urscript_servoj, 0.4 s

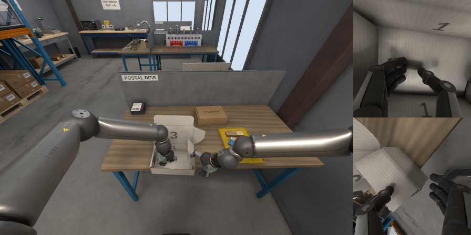R joints 88 51 -119 125 -35 -31 -72, 471 -129 116, 39 32 -86, -66 -56 -51, 78, tips 0 -50 145, 23 46 146, 0 46 147, -23 46 146. L joints 84 13 -119 86 -54 -14 -109, 543 42 26, 20 -4 -98, -3 -100 3, 23, tips 0 21 145, 23 -21 146, 0 -20 146, -23 -21 146. Torso joints 812. Base. Camera 135 -5 747, 75 -2 -66, -3 -100 0
servoj([1.5378, 0.8895, -2.0792, 2.1900, -0.6044, -0.5475, -1.2626]) # right
rq_move(96) # right
set_thumb([0.000, -0.050, 0.145]) # right
set_index([0.023, 0.046, 0.146]) # right
set_middle([0.000, 0.046, 0.147]) # right
set_ring([-0.023, 0.046, 0.146]) # right
servoj([1.4615, 0.2289, -2.0684, 1.5031, -0.9464, -0.2498, -1.8970]) # left
rq_move(208) # left
set_thumb([0.000, 0.021, 0.145]) # left
set_index([0.023, -0.021, 0.146]) # left
set_middle([0.000, -0.020, 0.146]) # left
set_ring([-0.023, -0.021, 0.146]) # left
set_torso([0.812])
set_base([0.000, 0.000, 0.0000])

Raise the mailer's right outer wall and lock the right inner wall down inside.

servoj([1.5454, 0.7676, -2.1011, 2.1134, -0.6298, -0.5623, -1.4739]) # right
rq_move(79) # right
set_thumb([0.000, -0.056, 0.145]) # right
set_index([0.023, 0.049, 0.146]) # right
set_middle([0.000, 0.049, 0.147]) # right
set_ring([-0.023, 0.049, 0.146]) # right
servoj([1.4419, 0.2396, -2.0809, 1.5021, -0.9066, -0.2729, -1.9135]) # left
rq_move(207) # left
set_thumb([0.000, 0.022, 0.145]) # left
set_ring([-0.023, -0.036, 0.152]) # left
set_torso([0.811])
set_base([0.000, 0.000, 0.0003])
